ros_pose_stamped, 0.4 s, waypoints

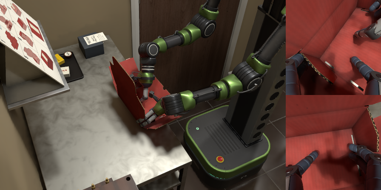R 633 -68 882, 44 -5 -90, 1 -100 6, 72, tips 0 -45 146, 12 44 146, -12 44 147. L 643 75 890, 48 -39 -78, -80 -56 -21, 88, tips 0 52 145, 12 -55 146, -12 -52 147. Base. Camera 1041 884 2013, -29 -61 -74, -90 43 0
right_pose: {position: {x: 0.6330, y: -0.0677, z: 0.8825}, orientation: {x: 0.974, y: 0.011, z: 0.223, w: 0.027}}
right_gripper: {position: 0.0724}
right_thumb: {thumb_x: 0.0000, thumb_y: -0.0454, thumb_z: 0.1456}
right_index: {index_x: 0.0115, index_y: 0.0442, index_z: 0.1464}
right_middle: {middle_x: -0.0115, middle_y: 0.0440, middle_z: 0.1469}
left_pose: {position: {x: 0.6426, y: 0.0746, z: 0.8899}, orientation: {x: 0.821, y: -0.466, z: 0.326, w: 0.055}}
left_gripper: {position: 0.0881}
left_thumb: {thumb_x: 0.0000, thumb_y: 0.0515, thumb_z: 0.1450}
left_index: {index_x: 0.0115, index_y: -0.0553, index_z: 0.1462}
left_middle: {middle_x: -0.0115, middle_y: -0.0519, middle_z: 0.1467}
base: {forward: 0.0000, left: 0.0000, turn_left: 0.000}

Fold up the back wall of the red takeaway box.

right_pose: {position: {x: 0.6322, y: -0.0686, z: 0.8702}, orientation: {x: 0.975, y: 0.014, z: 0.217, w: 0.036}}
right_gripper: {position: 0.0711}
right_thumb: {thumb_x: 0.0000, thumb_y: -0.0464, thumb_z: 0.1463}
right_index: {index_x: 0.0115, index_y: 0.0444, index_z: 0.1470}
right_middle: {middle_x: -0.0115, middle_y: 0.0395, middle_z: 0.1476}
left_pose: {position: {x: 0.6416, y: 0.0755, z: 0.8814}, orientation: {x: 0.818, y: -0.473, z: 0.323, w: 0.045}}
left_gripper: {position: 0.0856}
left_thumb: {thumb_x: 0.0000, thumb_y: 0.0545, thumb_z: 0.1461}
left_index: {index_x: 0.0115, index_y: -0.0441, index_z: 0.1471}
left_middle: {middle_x: -0.0115, middle_y: -0.0525, middle_z: 0.1466}
base: {forward: -0.0001, left: -0.0001, turn_left: 0.000}
